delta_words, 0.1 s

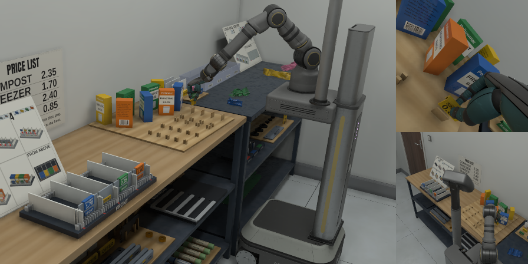R 21 678 2161, 0 100 0, -88 0 48, 0, tips 13 31 104, 14 49 105, 6 38 53. Base. Camera 757, 2 36 93, 100 -6 0

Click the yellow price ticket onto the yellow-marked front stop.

R left 2 up 2 near 10 open 1t501508498i501493498m500500500 B500500500
